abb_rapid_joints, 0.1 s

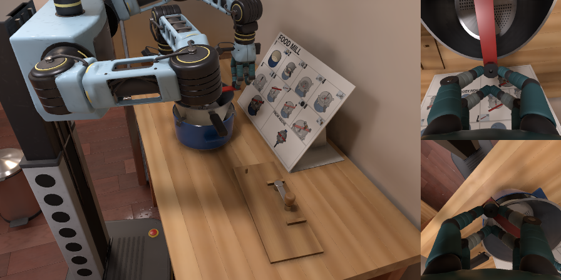R joints 97 15 -86 121 -82 91 -133, 284 22 182, 0 0 -100, 50 86 0, 20, tips 19 -18 131, 19 19 131, -19 6 127, -19 -5 127. L joints 105 25 -102 87 -76 85 155, 502 77 181, 0 0 -100, -9 100 0, 19, tips 18 17 131, 19 -18 131, -19 -6 126, -19 4 126. Torso joints 731. Base. Camera 319 -849 680, 7 79 -61, 100 -9 0
T_ROB_R: MoveAbsJ [96.6,14.7,-86.2,120.9,-81.7,91.4,-133.2], vmax, fine, tool0;
T_ROB_R: g_MoveTo 20.2;
T_ROB_R: Set_thumb [18.7,-17.8,130.6];
T_ROB_R: Set_index [18.6,18.5,131.4];
T_ROB_R: Set_middle [-18.6,6.3,126.7];
T_ROB_R: Set_ring [-18.6,-4.7,126.6];
T_ROB_L: MoveAbsJ [105.5,24.6,-102.5,86.9,-75.9,85.1,155.5], vmax, fine, tool0;
T_ROB_L: g_MoveTo 18.8;
T_ROB_L: Set_thumb [18.1,17.4,130.6];
T_ROB_L: Set_index [18.6,-17.6,130.6];
T_ROB_L: Set_middle [-18.6,-5.7,126.5];
T_ROB_L: Set_ring [-18.6,4.2,126.3];
Set_torso [730.5];
Set_base [0.0,0.0,0.0];

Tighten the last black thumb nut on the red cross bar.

T_ROB_R: MoveAbsJ [99.5,16.3,-87.7,123.9,-79.8,89.1,-94.9], vmax, fine, tool0;
T_ROB_R: g_MoveTo 5.6;
T_ROB_R: Set_thumb [18.7,0.7,122.6];
T_ROB_R: Set_index [18.6,-11.5,116.4];
T_ROB_R: Set_middle [-18.6,-7.7,119.2];
T_ROB_R: Set_ring [-18.6,9.3,118.6];
T_ROB_L: MoveAbsJ [104.1,23.6,-100.4,86.6,-77.1,86.3,127.9], vmax, fine, tool0;
T_ROB_L: g_MoveTo 4.0;
T_ROB_L: Set_thumb [18.1,-9.8,116.8];
T_ROB_L: Set_index [18.6,22.1,105.6];
T_ROB_L: Set_middle [-18.6,19.2,109.7];
T_ROB_L: Set_ring [-18.6,-20.3,108.5];
Set_base [-0.1,0.1,0.0];
